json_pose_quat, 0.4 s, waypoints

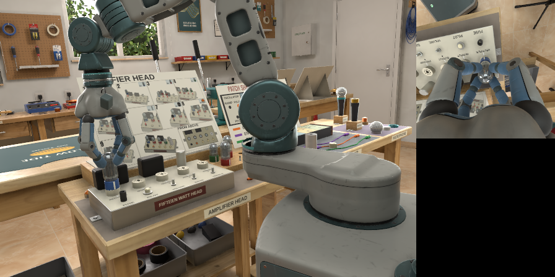R 541 127 132, 2 0 -100, 96 28 2, 26, tips 0 -23 156, 23 0 156, 0 22 156, -23 0 156. Base. Camera -30 525 306, 57 -79 -22, -82 -58 -7
{"arm": {"position": [0.541, 0.127, 0.132], "rotation": [0.006, 0.600, 0.800, 0.006], "gripper": 0.026, "thumb": [0.000, -0.023, 0.156], "index": [0.023, 0.000, 0.156], "middle": [0.000, 0.022, 0.156], "ring": [-0.023, 0.000, 0.156]}, "base": [0.000, 0.000, 0.000]}

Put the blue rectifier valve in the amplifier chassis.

{"arm": {"position": [0.541, 0.127, 0.137], "rotation": [0.004, 0.600, 0.800, 0.002], "gripper": 0.011, "thumb": [0.000, -0.004, 0.147], "index": [-0.006, -0.001, 0.139], "middle": [0.000, -0.008, 0.139], "ring": [0.007, 0.000, 0.139]}}
